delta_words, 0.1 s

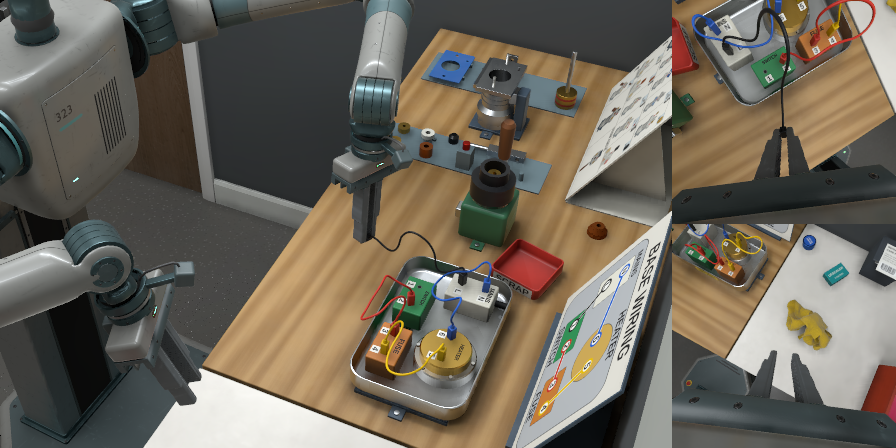R -207 1033 775, 31 95 -2, -8 1 -100, 27. L 45 1139 1185, -4 99 -13, -73 -12 -67, 11. Base. Camera 1245, 0 69 73, 100 0 0

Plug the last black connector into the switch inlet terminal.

R right 0 L right 31 near 11 tipnear 9 cw 5 tipright 7 close 11 B500500500
